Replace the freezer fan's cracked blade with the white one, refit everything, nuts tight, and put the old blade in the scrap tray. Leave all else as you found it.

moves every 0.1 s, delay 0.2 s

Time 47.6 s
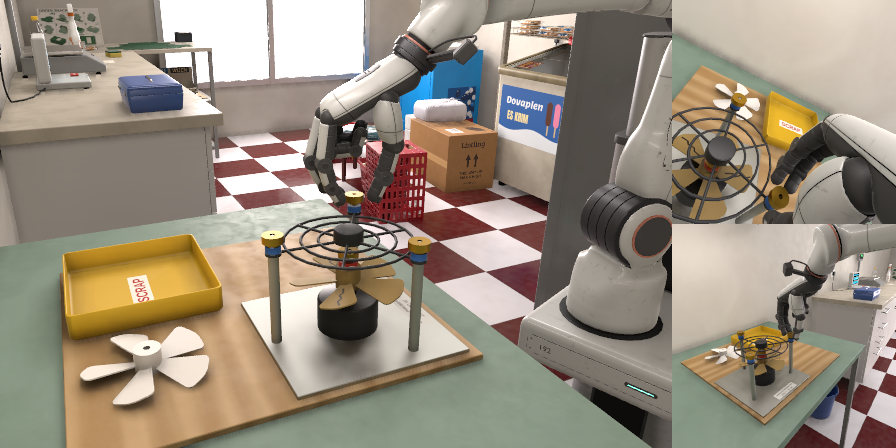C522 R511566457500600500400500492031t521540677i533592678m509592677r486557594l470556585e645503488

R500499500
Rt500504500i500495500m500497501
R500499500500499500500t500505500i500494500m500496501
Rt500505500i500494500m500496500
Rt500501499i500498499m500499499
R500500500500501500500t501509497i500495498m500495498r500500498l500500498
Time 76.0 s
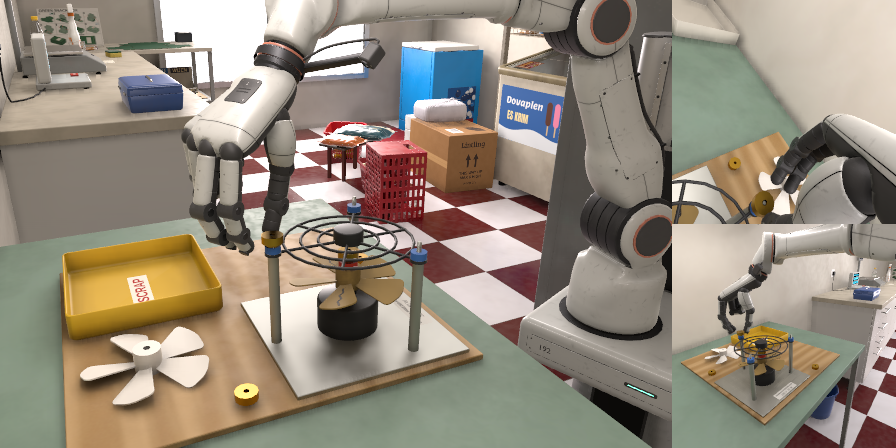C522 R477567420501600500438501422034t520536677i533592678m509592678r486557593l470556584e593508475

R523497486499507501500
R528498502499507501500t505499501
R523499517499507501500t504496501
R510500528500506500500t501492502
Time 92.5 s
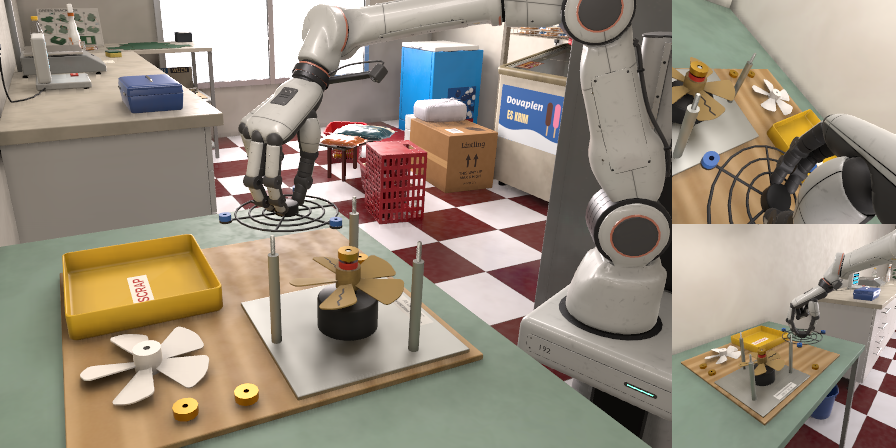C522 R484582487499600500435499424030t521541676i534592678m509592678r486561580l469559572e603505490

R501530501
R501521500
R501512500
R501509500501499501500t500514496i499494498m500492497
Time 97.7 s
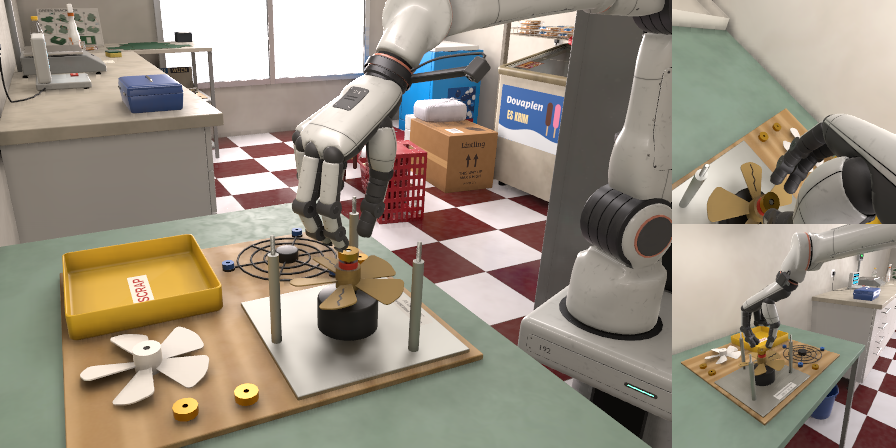C522 R509571431500600500423501436030t521541676i533592678m509593678r486557594l469556585e630501485

R501512500t500502500i500497500m500497500
R501508500t500508500i500495500m500492500
Rt500504500i500495500m500495500
Rt500504500i500494500m500495500
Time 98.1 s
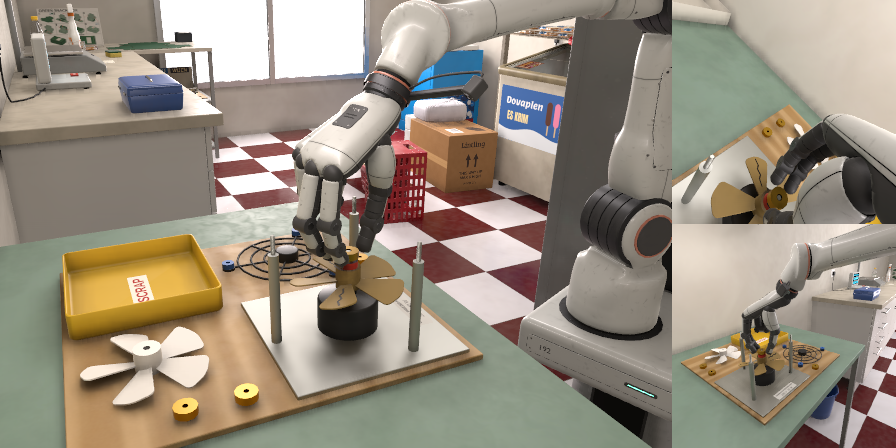C522 R509577431501600501423501436028t521542676i533591678m509591678r486557594l469556585e630501485

Rt500499500i500499500m500499500
R500500501t501516495i499493497m500492496r500500498l501500498
R501500501500498500500t503529490i498487495m500486493r500500496l501501496
R501500501500488500500t503530489i498486495m499486493r500500496
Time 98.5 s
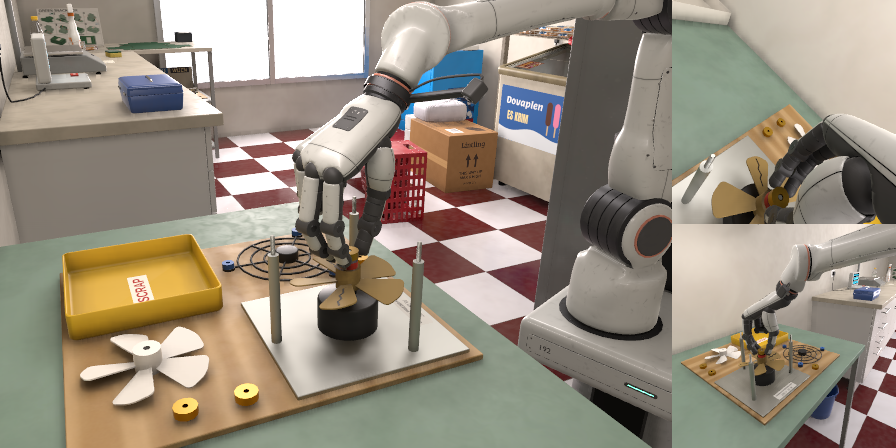C522 R508577431500600500423501436021t521545677i534587678m509587679r486557594l469556585e630501485

R500499501500478500500t503530489i497486495m499485494r500500496l501501496
R500499500499472500500r500500496l501501497
R500499500499468500500t502533487i497483494m500484493r500501496l501501497
R499499500500465499500t503537484i497482493m500482491r500501496l500501497
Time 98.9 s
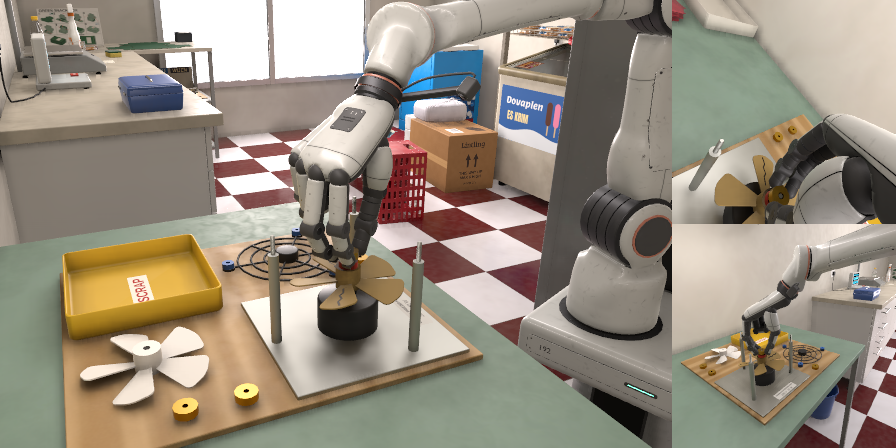C522 R509578432500600501439501421016t523549676i533586677m508585677r486557588l470557580e626501484

R499499500500464499500t503538484i497481493r500501496l500501497
R500499500500463499500t502537484i497482493r500501496l500501497
R500499500499470498500t501536485r500501496l500501497
R500499500499484498500t501535486i497483494m499483492l500501497
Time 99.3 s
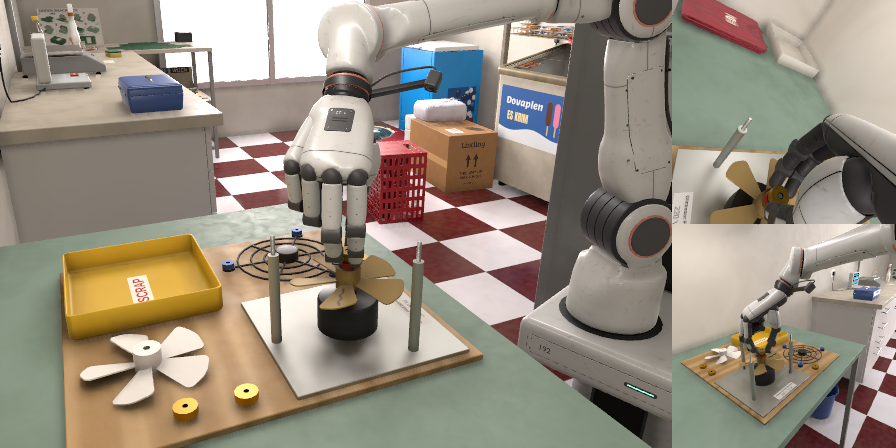C522 R508578432499600500487500401015t523549676i534585677m509585677r486558583l470558575e612502481

Rt501533486i496484494m499484492r499502498
Rt500532487m499485493
Rt500530488i497486495r499502499
Rt500518494i499491497m500491496
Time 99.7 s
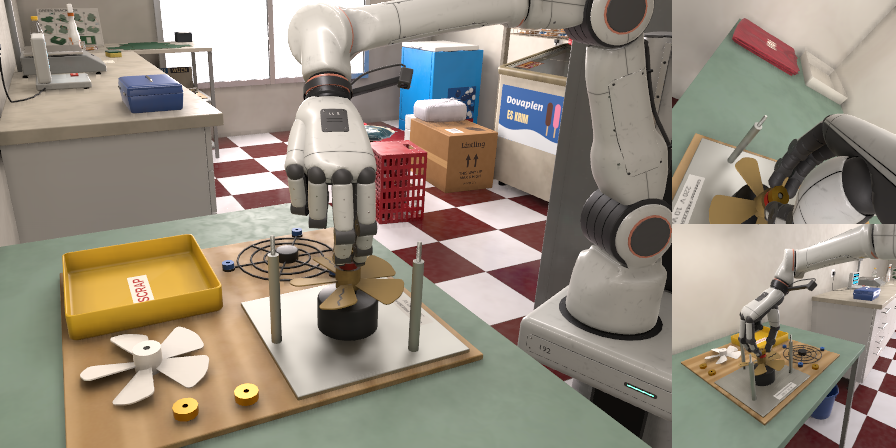C522 R508578432500600499508499400015t523549676i534585677m509585677r486559580l469559572e602505480

Rt500503499i500498499m500498499r500499500
Rt500499500i500501500m500501500
Rt500499500i500502500m500501500
Rt500499500i500502500m500502500
Rt500499500i500502500m500503500
Rt499496500i499504500m500505500r500499503l501498503
Rt499495500r500499505l500498505
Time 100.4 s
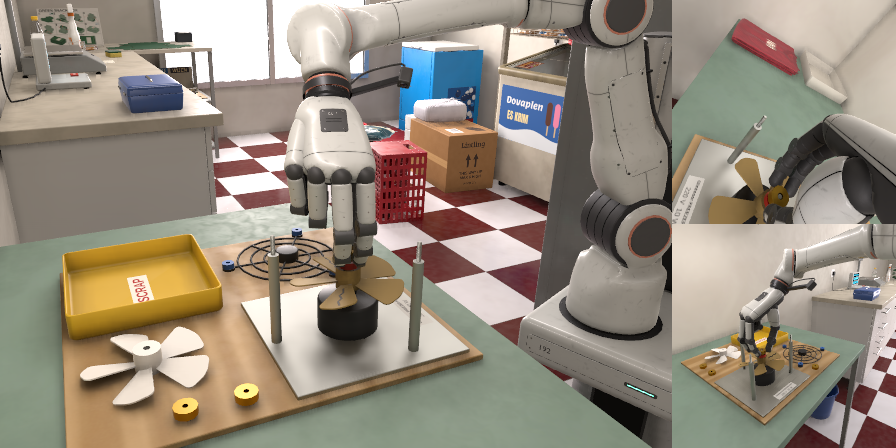C522 R508578432501600499508499400021t523546676i535588678m509587678r486559580l469559572e602505480

Rt498496500r500498510l501496505
Rr500499508l501498506
R501499499r500500506l501500505
R501499497501500500500r500500503l501500505
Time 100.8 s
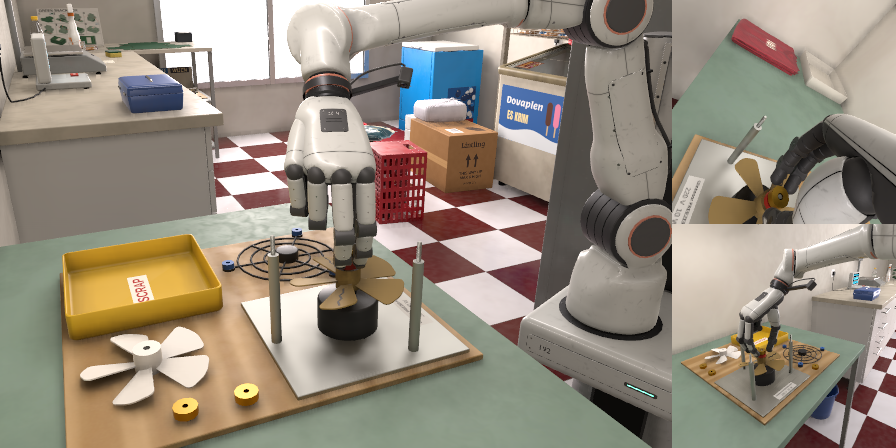C522 R508578432501600499508499400030t522541676i534591678m509592678r486558586l469557577e602505480

R497498492r500500503
R487499486500502500500l500500502
R485499480500504500500t500501500l500500502
R494499473500505500500t500505500
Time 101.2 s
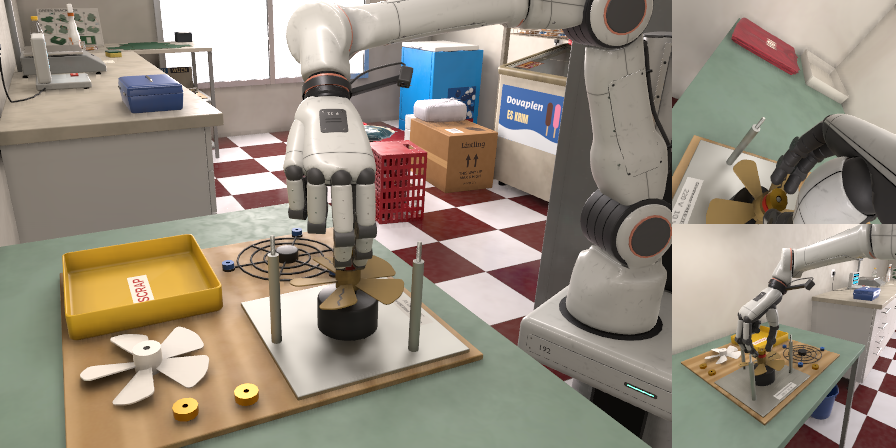C522 R508577430501600500508500400031t521540676i534591678m509592678r486557592l470555583e601505479

R509499474499505501500
R523499485499505501500t502507499
R528499501499505501500t504505499
R522499517499505500500t505500500
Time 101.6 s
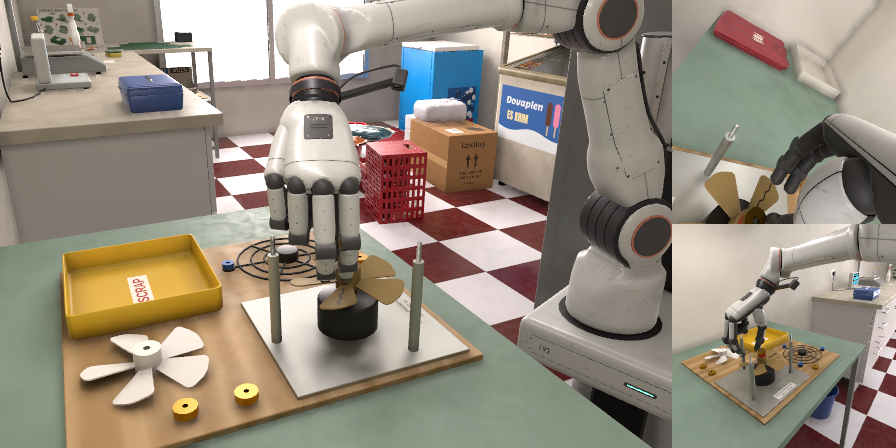C522 R504577421501600501502501400032t518539677i534592678m509592678r486557594l470555585e599506477

R508500527499505500500t504498501
R491500527500505500500t501495502
R478500519501505500500t498493502
R472500503501505500500t494492501
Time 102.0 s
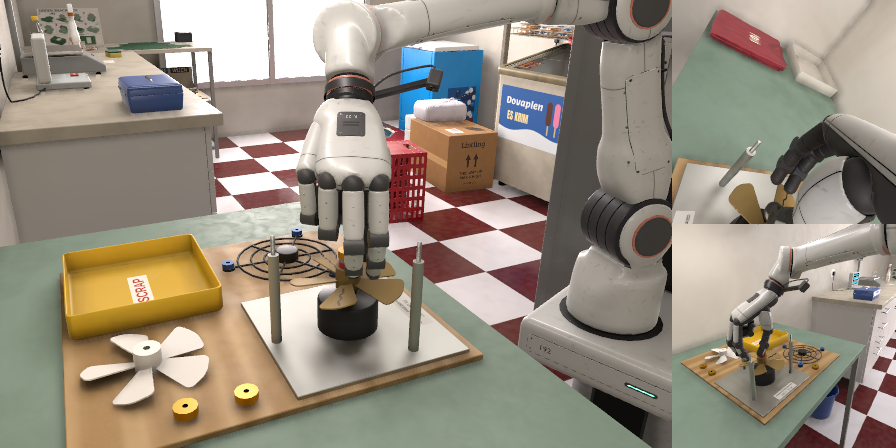C522 R512577426500600499493499400023t526548675i534592678m509592678r486557594l470555585e610503480

R474500487500504500500t490497500
R488500474500504500500t492503499
R504500473500505501500t496507499
R520498481500505501500t500508499
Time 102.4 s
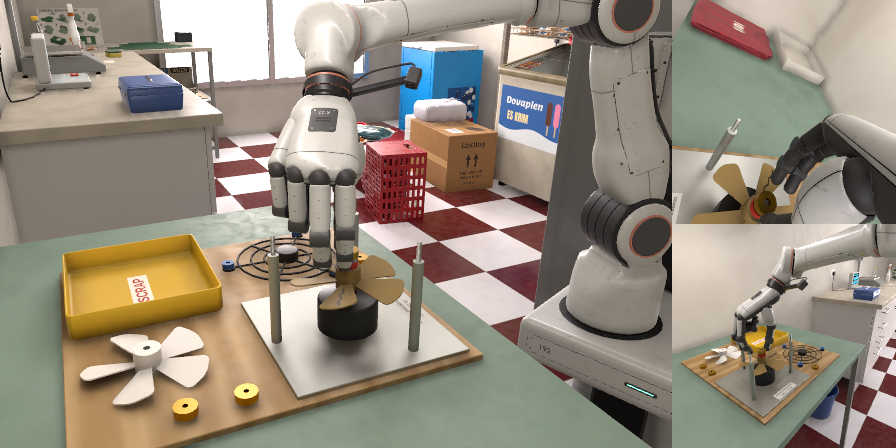C522 R503577427501600500487500401037t522534678i534592678m509592678r486557594l470555585e603504479

R526498496499505501500t502505499
R525499513499505501500t506501500
R514499526500505500500t507497501
R496500529500505500500t504492502
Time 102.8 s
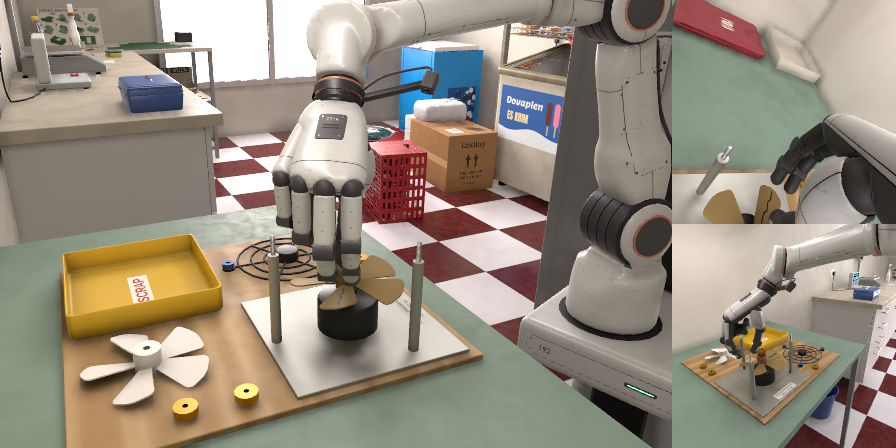C522 R508577419501600500481500402025t515545675i534592678m509592678r486557594l470555585e609503479

R482500523500505500500t500490502
R472501509501504500500t495490502
R472501493501504500500t490495501
R483501477500504500500t492502500
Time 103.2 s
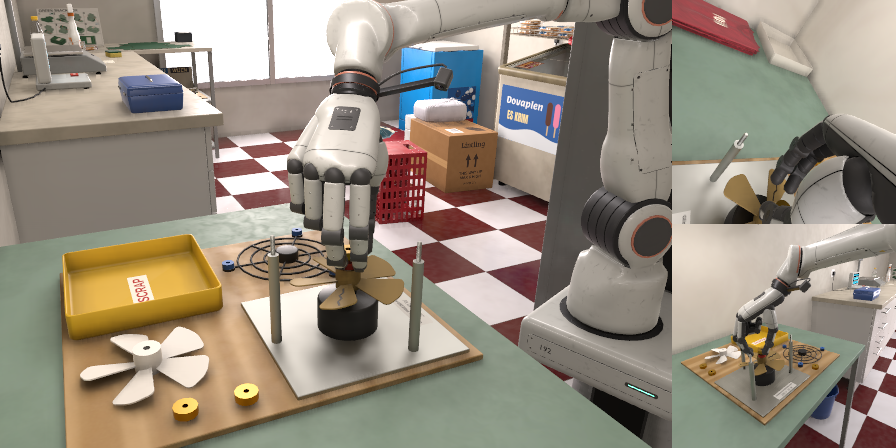C522 R509576429501600499473499404029t530542676i534592678m509592678r486557594l470555585e614502481

R499499472500505501500t495505499
R516498478500505501500t500508499
R526498491499505501500t504508499
R527499509499505501500t509503500
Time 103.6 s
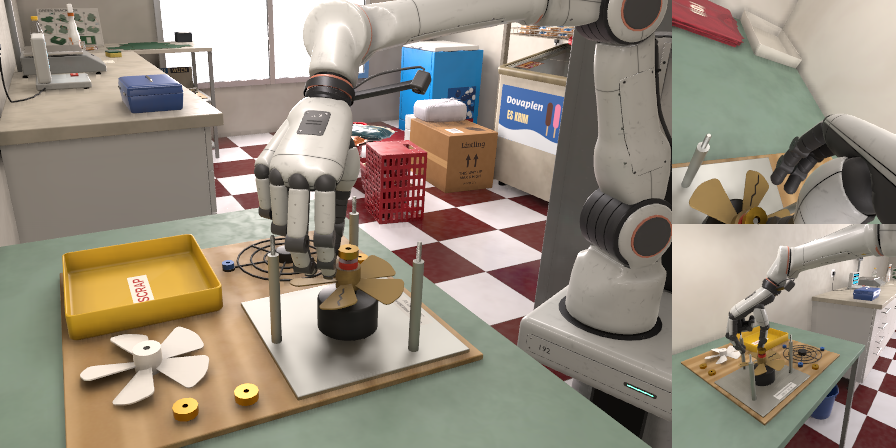C522 R501577422501600500467501406037t515534678i534592678m509592678r486557594l470555585e607503479

R518500523500505500500t508497501
R502501529500505500500t505492502
R486500526500505500500t500490502
R474501513500505500500t495490502
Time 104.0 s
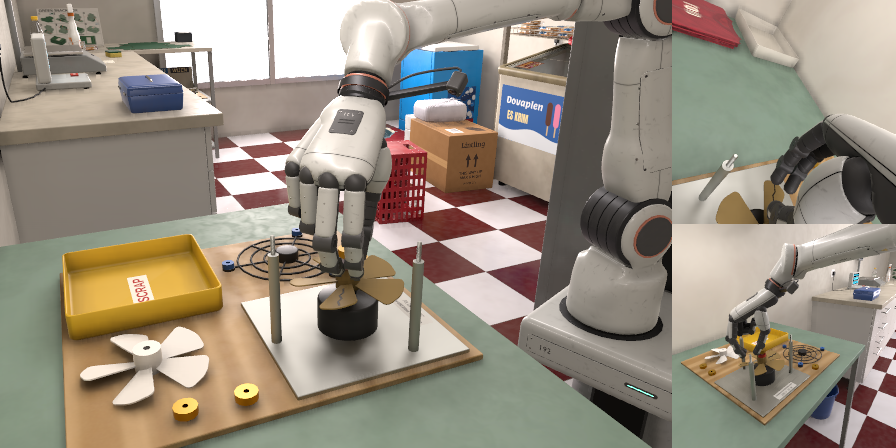C522 R510576423500600500461500408021t523550675i534592678m509592678r486557594l470555585e618501481

R471500497501505500500t491495500
R479500481501504500500t492502499
R494500473500504500500t496507499
R511499476500505501500t500509499
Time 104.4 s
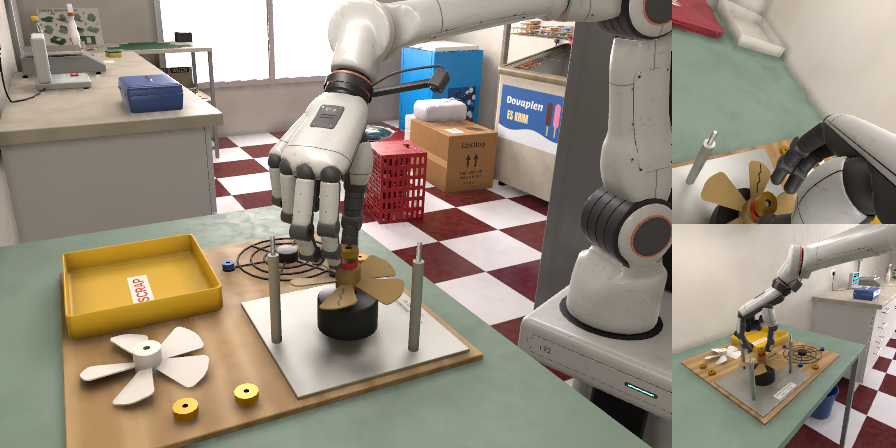C522 R502576429501600500454500411039t523532678i534592678m509592678r486557594l470555585e614502481

R523499488500505501500t503506499
R528499505499505501500t505501500
R521500520499505501500t504497501
R506500529500505500500t501494502
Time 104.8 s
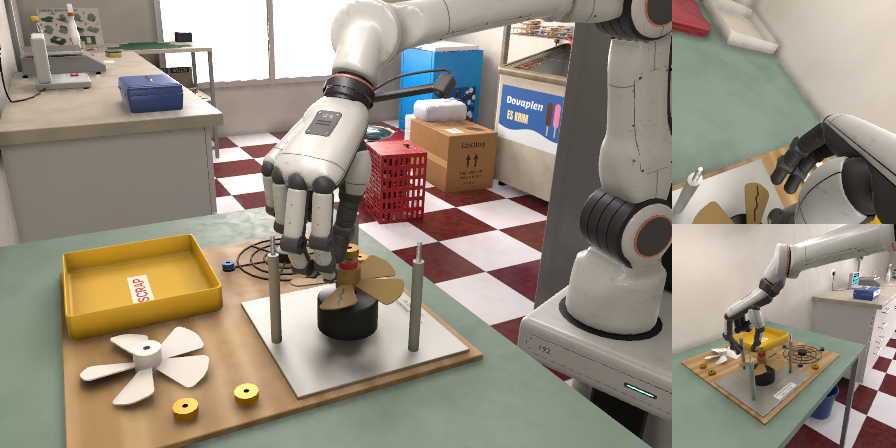C522 R504576420501600501448501414026t518545675i534592678m509592678r486557594l470555585e615502480

R495500527500509500500t499494501
R495500519501518500500t496496501
R501499508501524500500t496499500
R503499502500517500500t499500500
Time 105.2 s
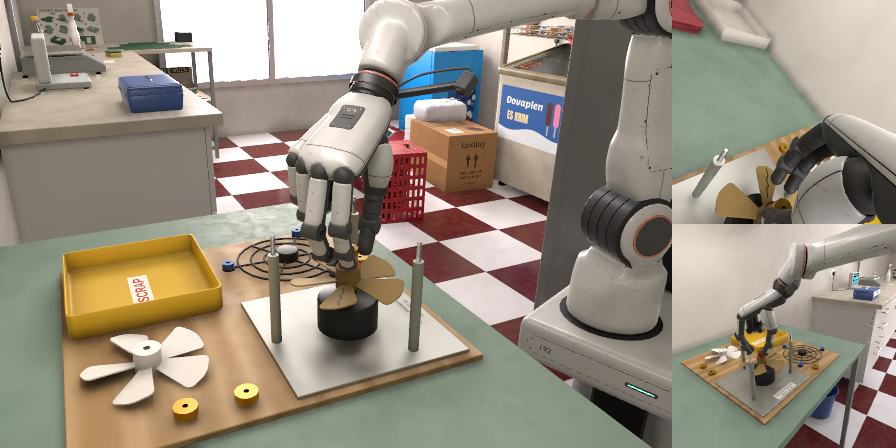C522 R508576429500600499440500420031t524540677i534592678m509592678r486557594l470555585e624501483

R501499501500507501500t500501499
hold
Rt500501500
Rt500501500i500499500m500498500
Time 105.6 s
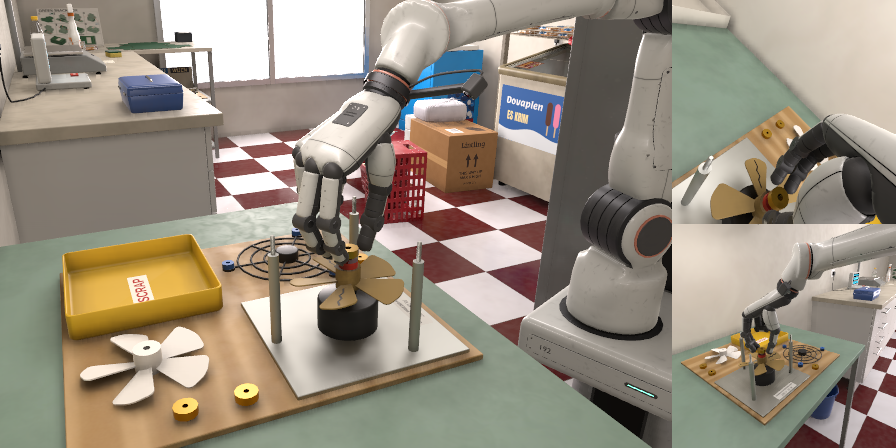C522 R508576431500600499423500437031t521540677i534592678m509592678r486557594l470555585e630501485

R501499500500499500500t500504500i500497500m500496500
Rt500504500m500496500
R500500501t500504500i500497500m500495500
Rt500503500i500497500
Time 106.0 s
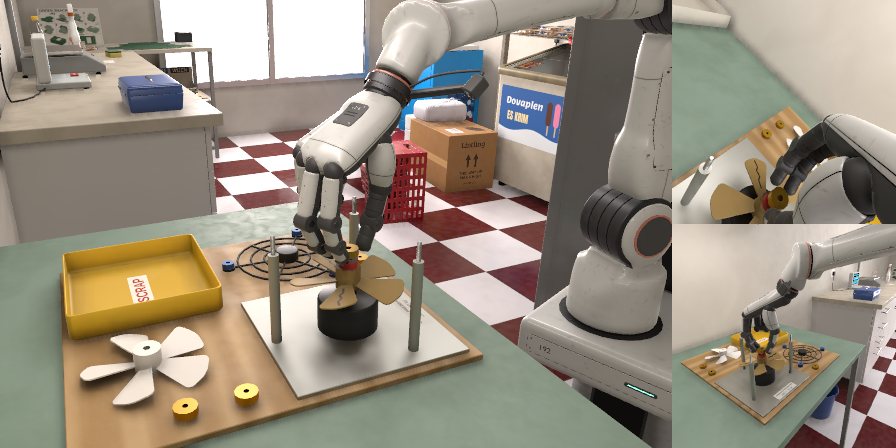C522 R509576431500600500423500436026t521543676i534590678m509589678r486557594l470555585e630501485

R500500501500501500500t500501500i500500501m501500500
R501500500501500500500t501510497i499497499m500496498r500500498l500500498
R501500500501490500500t502519494i499493497m500492496r500500496l501500496
R500499500500479500500t501519494i499492497m499491496r500500496l501501496
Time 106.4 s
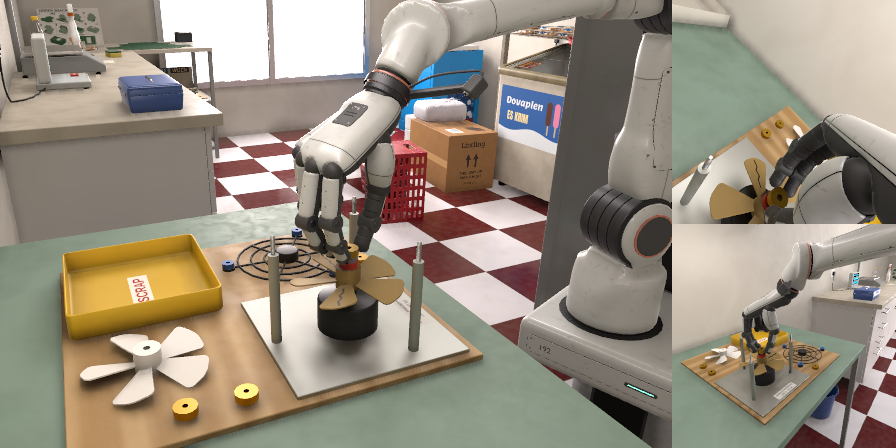C522 R508576431500600500423500436022t522545676i534588678m509587678r486557594l470555585e630501485

R500498501499473499500t501520494i499491497m499490496r500500496l501501496
R500498501500469499500t502524492i498489497m499488495r500500496l501501496
R499499500500466499500t502528489i498487495m500485493r500501496
R499499500499463499500t502529489i497486495r500501496l500501497
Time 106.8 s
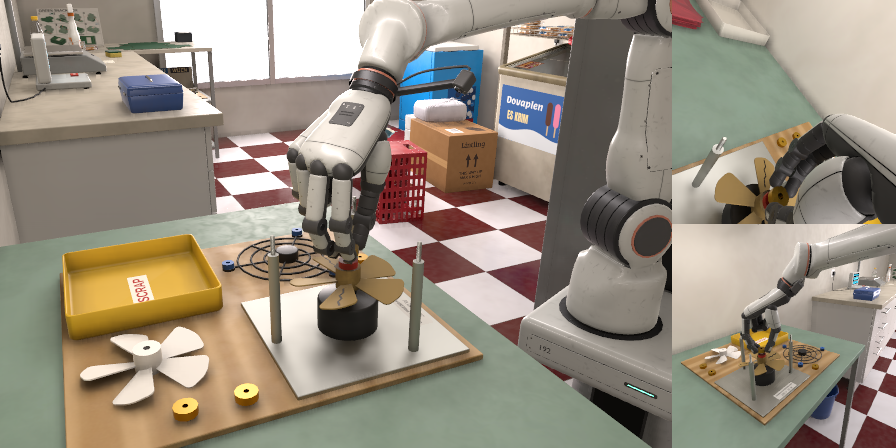C522 R509576432500600500447500416016t522549675i534586677m508586677r486557588l470556580e625501483

R499499501499462499500t502526490i498487496m500486494r500501496l500501497
R500499500500466499500t501526490i498488496r500501496l500501497
R500499500500475498500t501524491i498489496m499487494r500501496l500501497
R500499500500487498500t500522492r499501497
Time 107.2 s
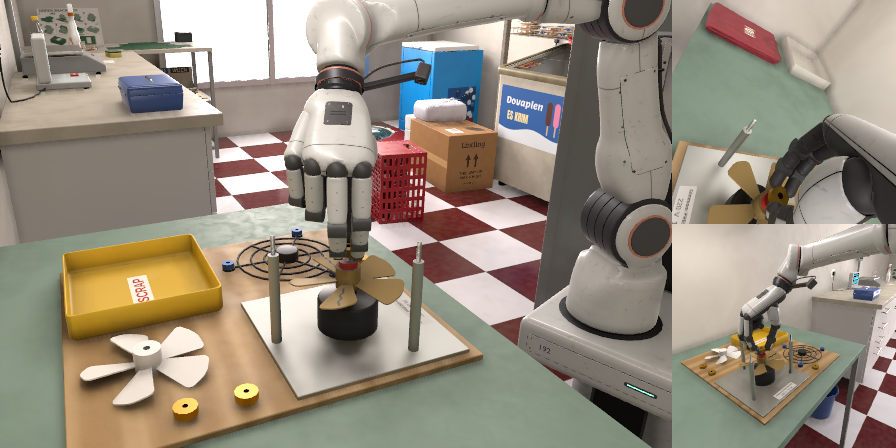C522 R508576432499600500498500400016t523549675i534586677m509586677r486558583l470558575e608503481

Rt500521493i497490497m499488495r499502498l500501498
hold
Ri498490497m500489495r500502499
R501499500t500520493
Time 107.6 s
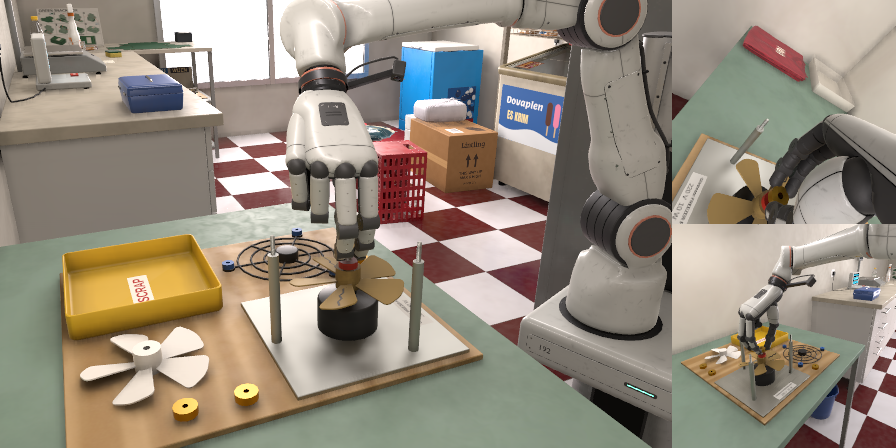C522 R508576432500600500515500401016t523549675i533586677m508586677r486559580l469559572e600505480

R501497500t499513496i499494498m501493497
R501494500t499512496
R501490500
R500489501500502500500t499513496
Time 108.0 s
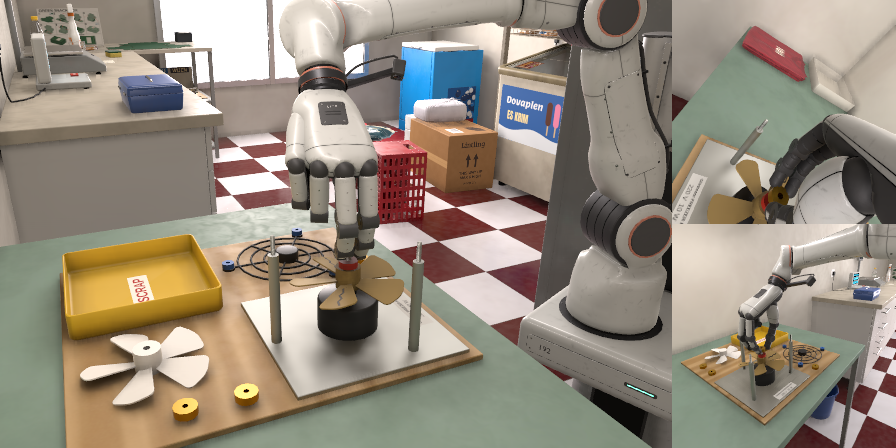C522 R508575432501600500515500401017t522548676i533586677m509586677r486561579l469559572e600505479

R496491503500508500500t499515495
R490495507500514500500t499516495i499493498m500491497
R480502512500520500500t500520493i499492497m499490495
R472509516500525501500t501523492i498490497m499488495
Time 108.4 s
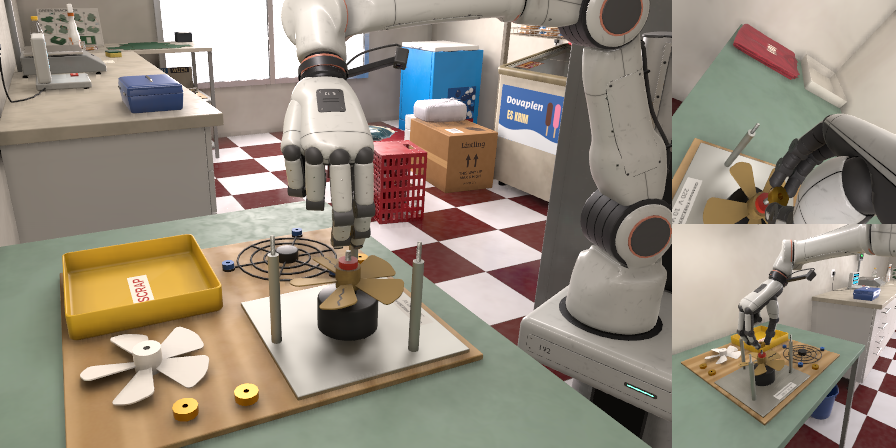C522 R507571432501600500507500400017t522548676i533586677m509586677r486561579l469559572e601505480

R466515520500529501500t501524491i498489496m499487494
R466519520500531501500t501525491m500487494
R469524518500531502500t501526491i498487496m500485494
R475528515500530502500
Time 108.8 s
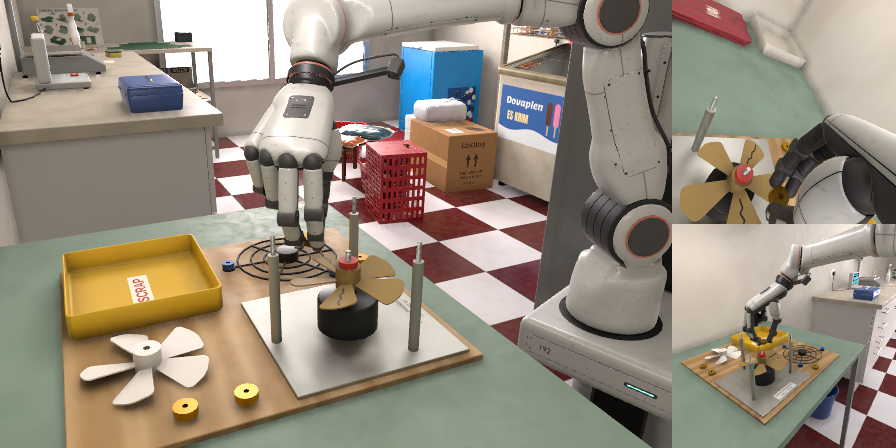C522 R494576440502600500469501405016t522549675i534586677m508586677r486561579l469559572e601505481

R481533511500528502500
R487536508501523502500t501524491i497489496m500486494
R494535504501517502500t500522492m500487494
R498529501501511503500t500521493i498491497m500488495
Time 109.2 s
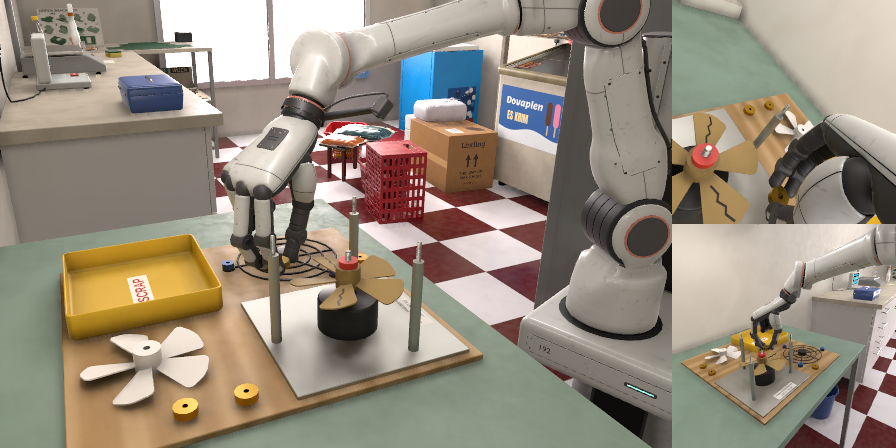C522 R484589446503600499432501426016t522549675i534586677m508586677r486561579l469559572e602505482

R500520500t500520493
R501512500t500513496i499494498m500492497
R501505500t500503499i499499499m500498499
R502502500500500500500t500499500i500501500m500501500
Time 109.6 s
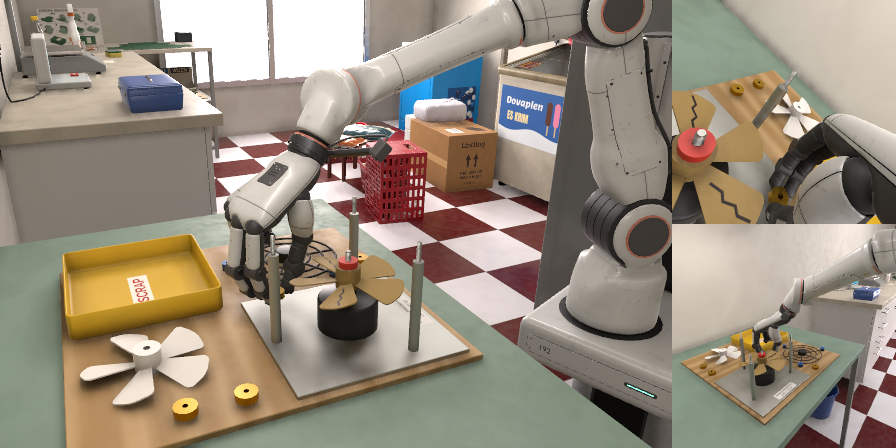C522 R482601446501600500423501436016t522548675i534586677m509586677r486561579l469559572e603505481

Rt500499500i500501500m500501500
Rt500499500i500502500m500502500
Rt500499500
hold
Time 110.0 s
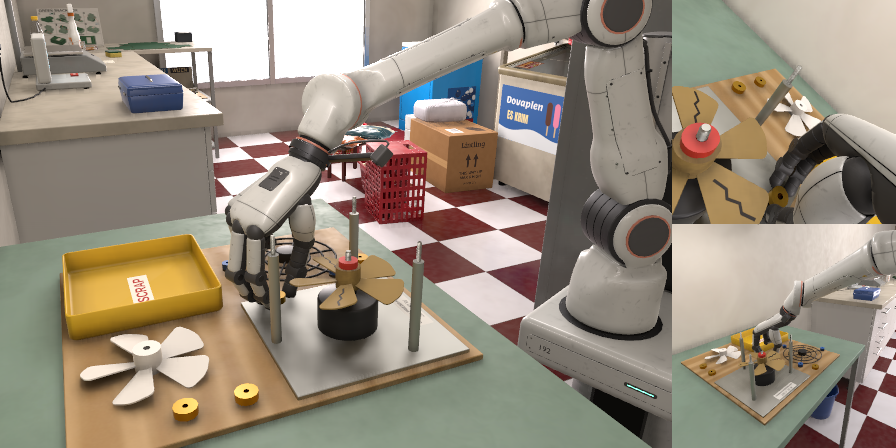C522 R483602446501600500423501436020t522546676i534588677m509588678r486561579l469559572e602505481

R500497500t500497499i499503500m500503499
R500490500t500493501i500507501m500507500r500500504l501498505
R501481500t500493501r500498505l500498505
R504468499500502500500t500495501r500497510l501497508
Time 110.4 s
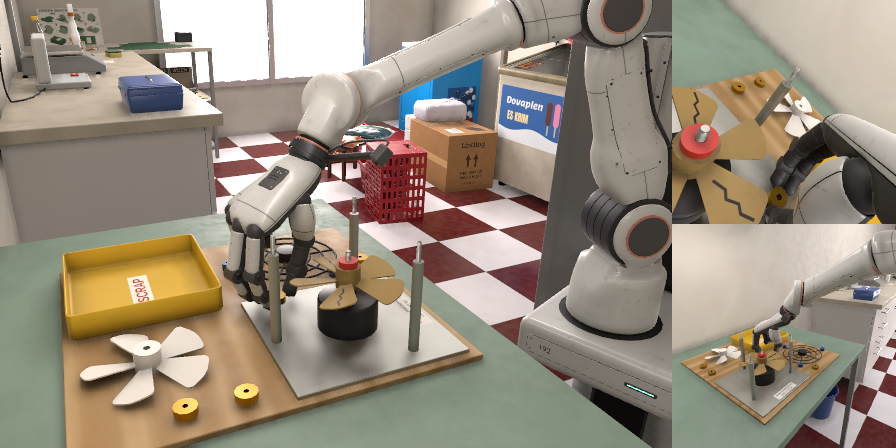C522 R483601446501600500423501436025t521544675i533591677m509590677r486561579l469559572e602505481

R507459497500504500500t500497500r500499506l500499505
R514458493500506500500r500500505l500500504
R522465488500508500500r500500503l501500502
R531474483500509500500r500500503l501500502
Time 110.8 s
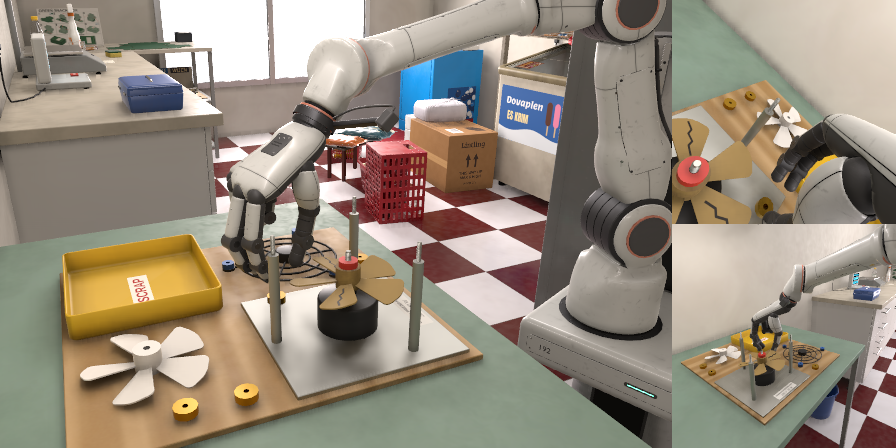C522 R484587445501600500420500439037t521538676i534596678m509596678r486558589l469556581e607503482

R538481479500509500500r500500503l501500502
R541488477501508500500r500499502l500500502
R540493478500507499500
R528500485500506499500
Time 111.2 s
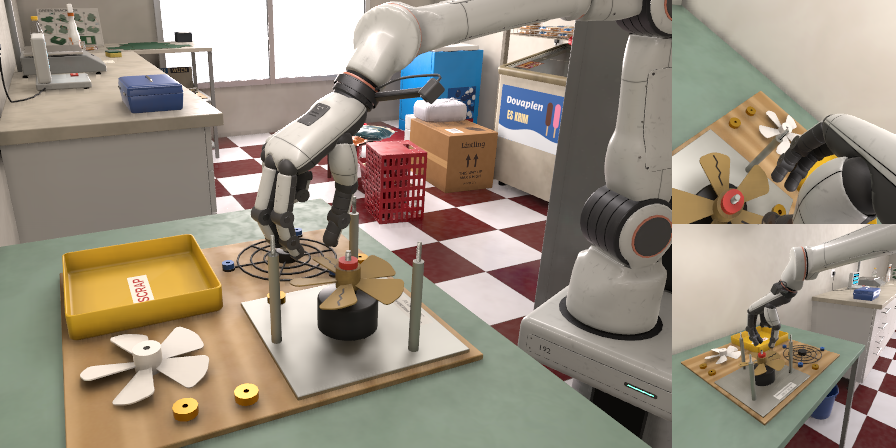C522 R500576436500600500412500452038t521537676i534596678m509596678r486558593l470556584e627501484

R516504491500505499500
R506504496
hold
hold
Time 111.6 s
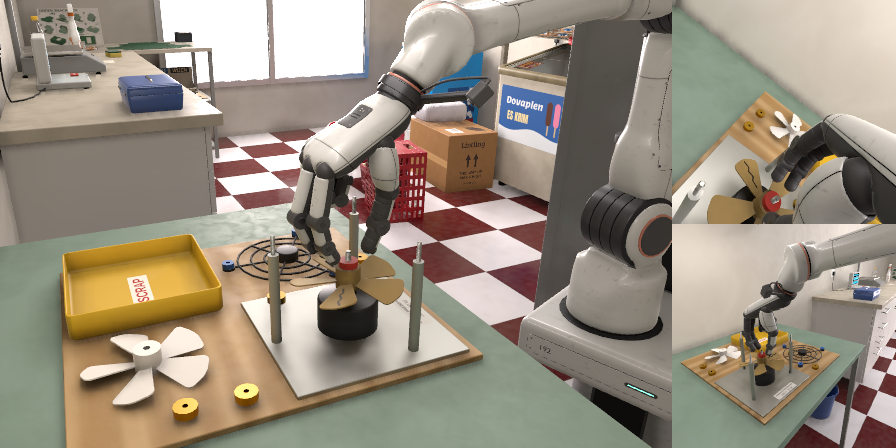C522 R508577431500600500409500459038t521537676i534596678m509596678r486557593l469556584e633501486

hold
R500505501
R500511501
R500513500
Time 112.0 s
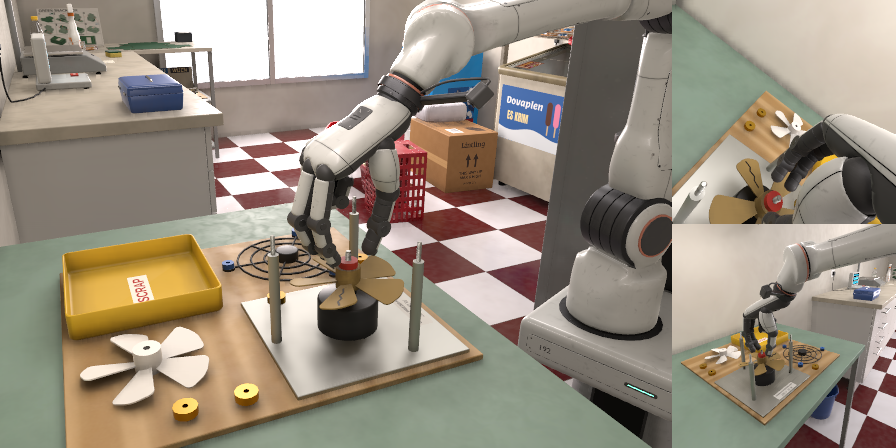C522 R508577431500600500409500458038t521537676i534596678m509596678r486557593l469556584e633501486

R501511500t500502500i500497500m500497500
R501506500t500504500i500495500m500495500
R500503500i500495500
Rt500504500i500495500m500495500
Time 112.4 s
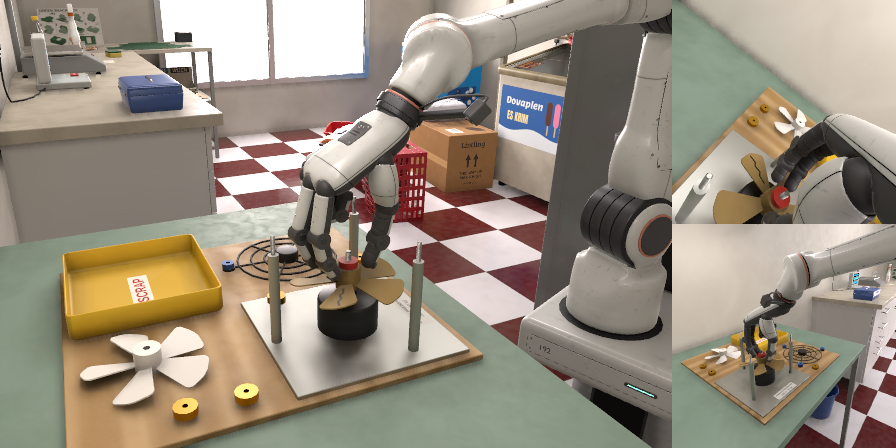C522 R509582431501600500409501458035t521538676i534594678m509594678r486557593l469556584e632501486

Rt500503500i500496500
R501499501t500505499i499497499m500497499
Rt502521494i498490497m499491496r500500497l501500498
Rt503535487i497484494m499484492r500500496l501501496
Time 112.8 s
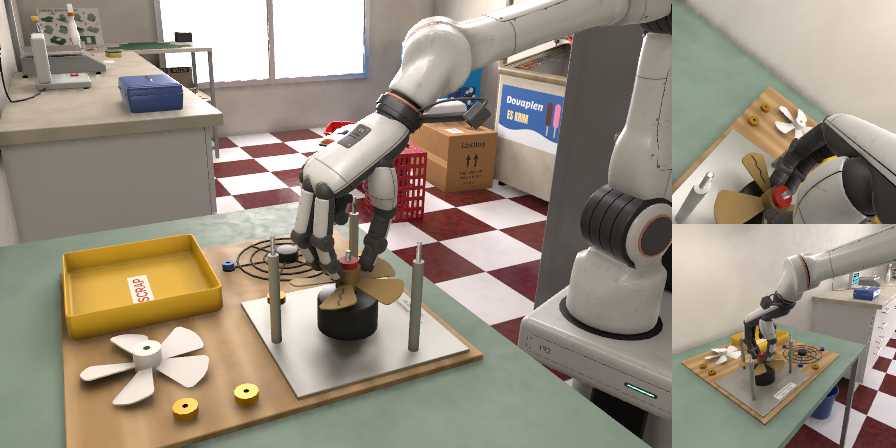C522 R508583431501600500409501458027t522541677i534589678m509590678r486557593l469556584e632501486

Rt503533488r500500496
R500496500i498483494m500484493r500500496l501501496
R500492500t503530490r500500496l501501497
R500484500t503529490i498485495m499485494r500501496l500501497
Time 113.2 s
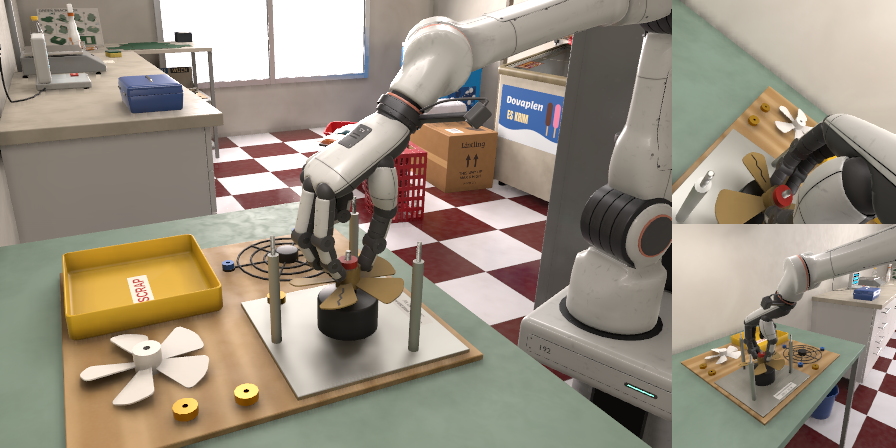C522 R508582431501600500409501458023t522544676i533588678m509589677r486557589l470557580e632501486

R501478501t502527491i497486496m499486495r499501496l500501497
R501474501t502521494i498490497m499489496r499501496l500501497
R500474501t502517496i499491498m500491497r499501496l500501497
R500479500t502518495i499490497m500490496r500501496l500501497
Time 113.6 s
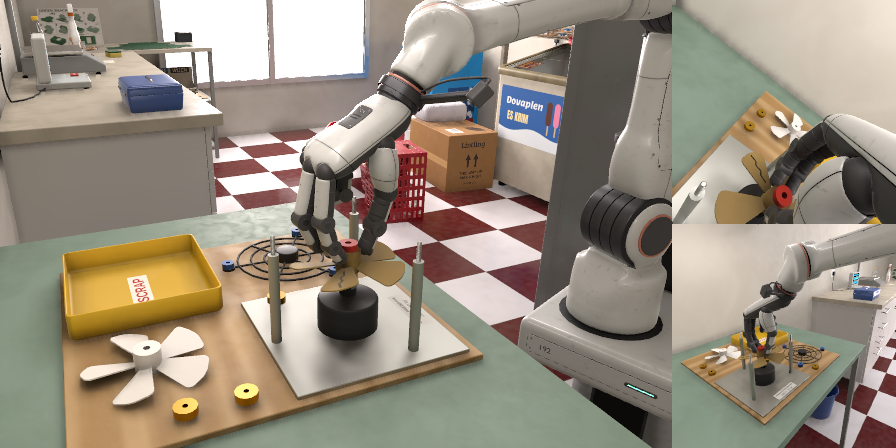C522 R509575431500600500409500458023t521544676i533588678m509589678r486558584l470558576e633501486

R500487500t502519494r500502497
R500495500i498491497
Rt502517495i498492497m499491496r499502499l500500499
hold
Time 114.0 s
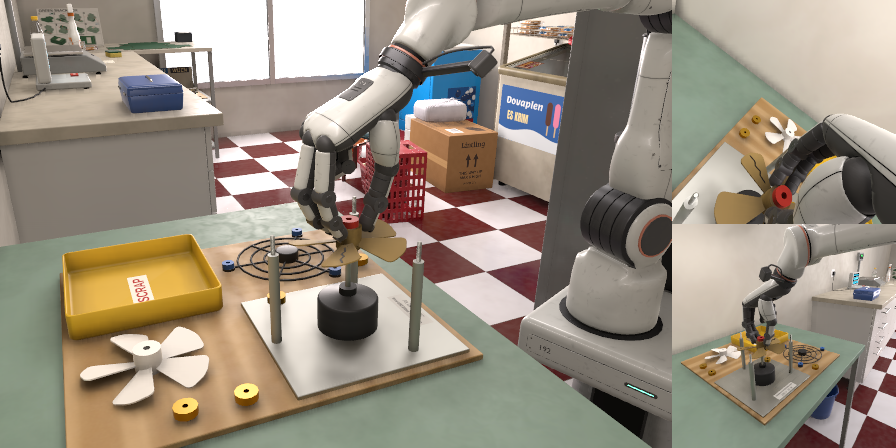C522 R508568431500600500409500458024t521543676i534587678m509589678r486559580l469560573e634501486

Rt502519494i498491497m499490496
R501499501t502522494i498489497m500489496
R500494501500501500500t502523493
R499489501m500488496r500501500
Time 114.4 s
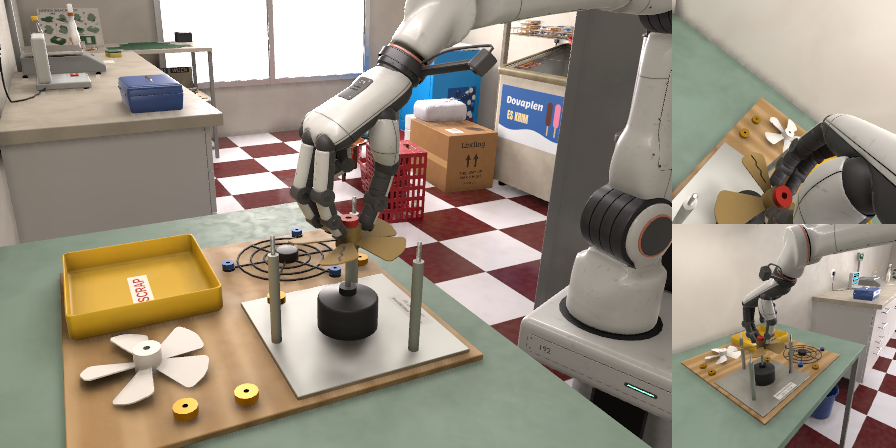C522 R508568431500600500409501458024t521543676i533588678m508589677r485561579l468560572e633501486

R496481501500501500500t502522493
R492476503500501500500t502521494m499489496
R486477505500502500500
R480484507500502500500t502519495i499490497
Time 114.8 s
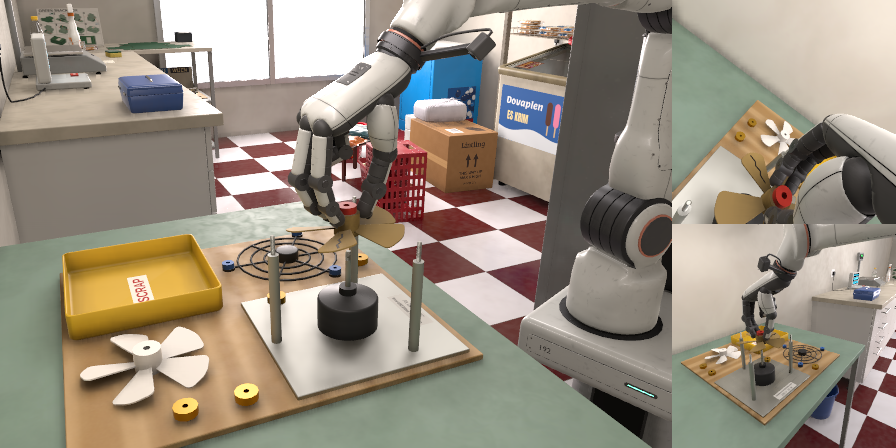C522 R507562432500600500408500460024t521543676i533588678m509589678r485561579l468560572e633501486

R473491509500502500500i499491497m500490496
R468497510500502500500t502518495
R462504512500502501500m500491496
R457509513500502501500t502517495i498492498
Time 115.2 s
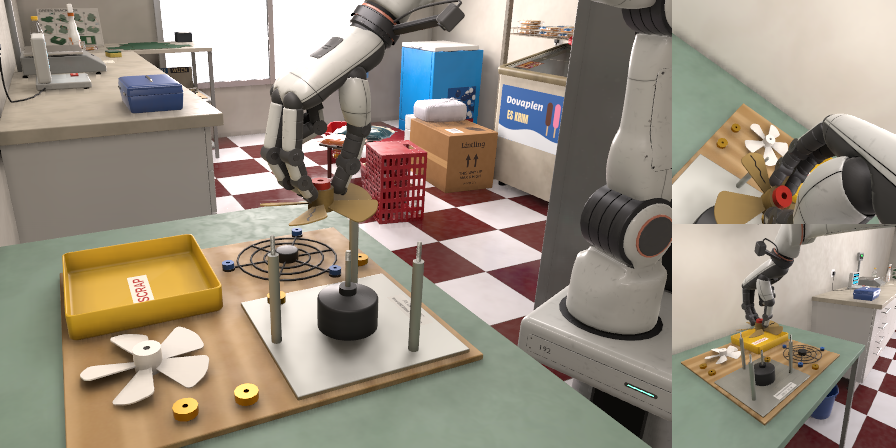C522 R498556435501600500407501462024t521543676i534587678m509589678r485561579l468560572e626501483

R452513515500503501500
R449515516500503501500
R447515517500503501500
R448515517500503501500
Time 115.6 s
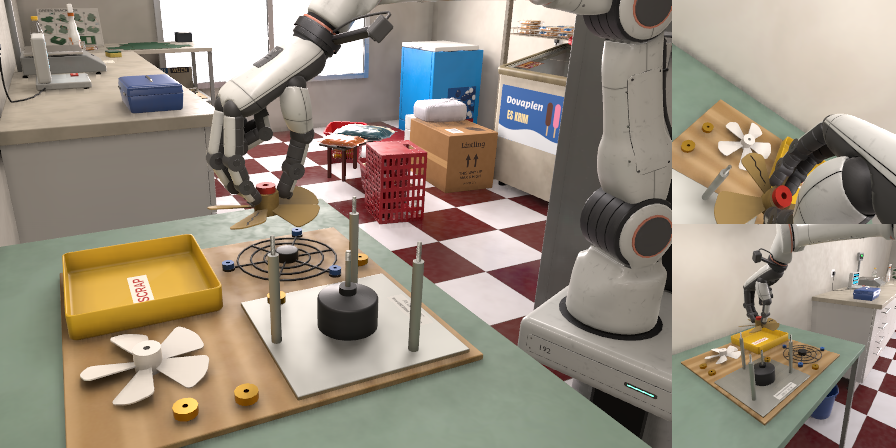C522 R478561441501600500406501466024t521543676i533588678m509589678r485561579l468560572e610503480

R448515516500503502500
R449515516500502502500
R449516516500502502500
R450518516500503502500
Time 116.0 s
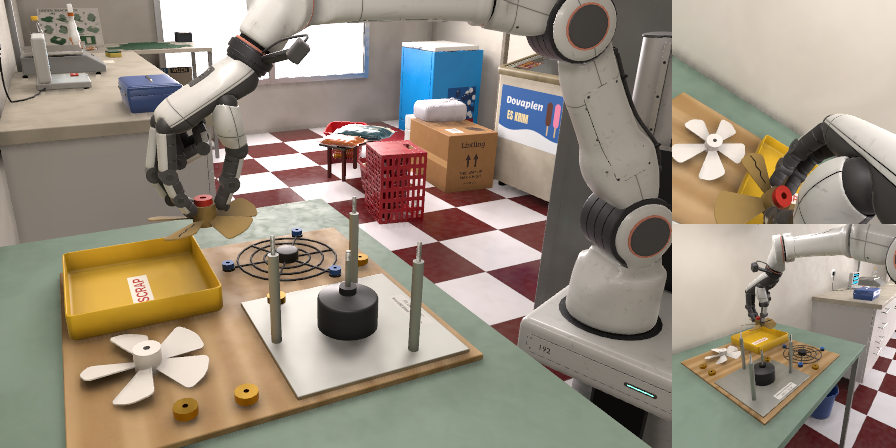C522 R455568448502600500405502469024t521543676i533588678m509589678r485561579l468560572e589510478

R457520514
R463521511500502502500
R473523508500502502500
R482522506500502502500
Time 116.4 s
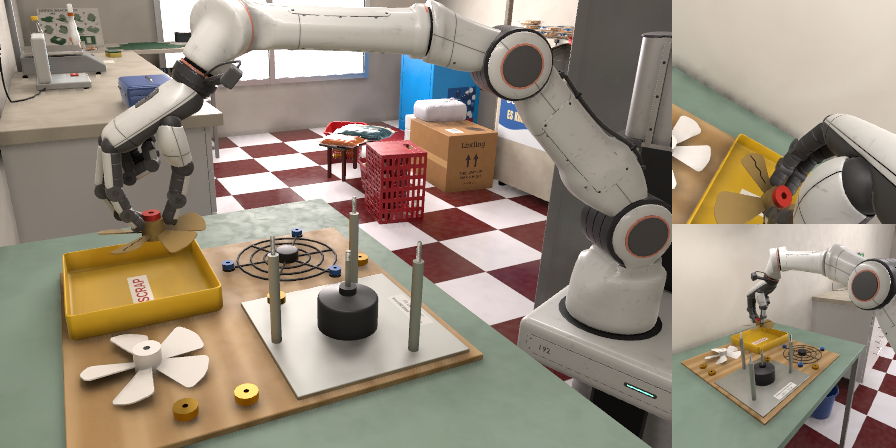C522 R435577455502600500404502472024t521543676i533588678m509589678r485561579l468560572e569523478

R491517503500502501500
R497511500
R500505499
Rt501516496i499492498m500492497
